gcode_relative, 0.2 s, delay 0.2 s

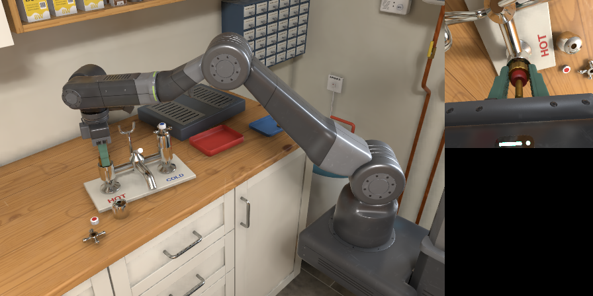R 639 398 117, 0 0 -100, -93 37 0, 29. Camera -264 785 708, 63 -58 -52, -68 -73 -2

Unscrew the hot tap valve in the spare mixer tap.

G91 G1 X0.2 Y-0.6 Z0.0 A0.0 B0.0 C20.9 S0.0
